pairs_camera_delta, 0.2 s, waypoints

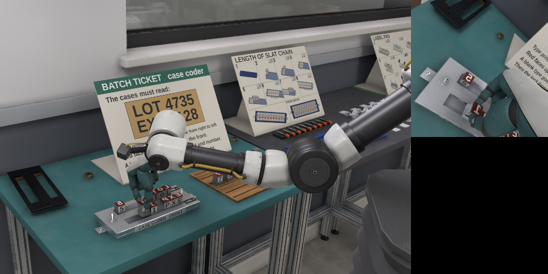R -151 157 1121, 4 96 28, -64 -19 74, 5, tips 15 33 124, 15 61 125, 7 45 63, -10 43 56, -22 42 51. Base. Camera 637, 5 -92 -38

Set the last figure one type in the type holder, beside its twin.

position x=+0 y=+3 z=+4 rotation rx=+0.7 ry=-0.1 rz=+0.8 grip=-5 thumb thumb_x=+2 thumb_y=+19 thumb_z=-7 index index_x=+3 index_y=-18 index_z=-7 middle middle_x=+0 middle_y=+0 middle_z=+0 ring ring_x=+0 ring_y=+0 ring_z=+0 little little_x=+0 little_y=+0 little_z=+0 | base forward=+0 left=+0 turn_left=+0.0
